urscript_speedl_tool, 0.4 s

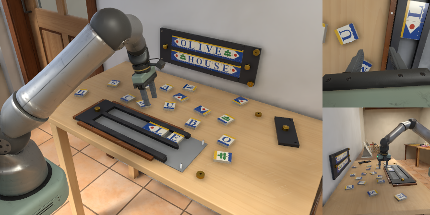R -42 578 984, 22 97 -9, -41 1 -91, 56. Base. Camera 1512, 0 53 85, 100 0 0

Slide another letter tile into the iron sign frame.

speedl(in_tool([-0.149, -0.112, 0.009, -0.18, -0.51, 1.34]), a=5)
rq_move(126)
set_base([0.000, 0.000, 0.000])
